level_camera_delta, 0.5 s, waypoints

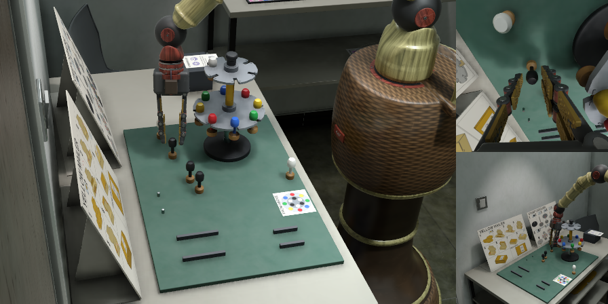R -104 1064 1500, 3 97 -26, 100 -1 5, 34. Base. Camera 1146, 3 60 80, 100 -4 0

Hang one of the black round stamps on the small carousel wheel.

R500502500500500500484 B500500500
